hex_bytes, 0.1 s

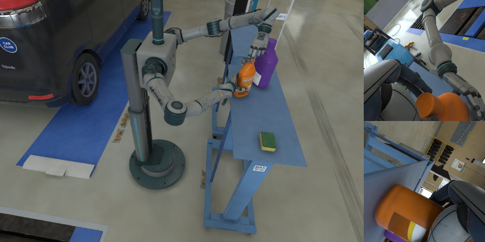R 401 780 1044, 93 27 26, -27 1 96, 56, tips 15 14 122, 20 84 123, 5 85 123, -12 85 120, -29 101 98. L 399 599 1043, 0 100 0, 45 0 90, 33, tips 14 -20 122, 24 -67 123, 7 -68 123, -8 -28 64, -17 -31 57. Camera 1845, 3 73 69, 100 -4 0

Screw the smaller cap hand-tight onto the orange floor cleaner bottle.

8008008008008008008F5800800800800800800800800800800800800800800800800800800800800800A1280082A8068037E48008017D8807800800800800800800
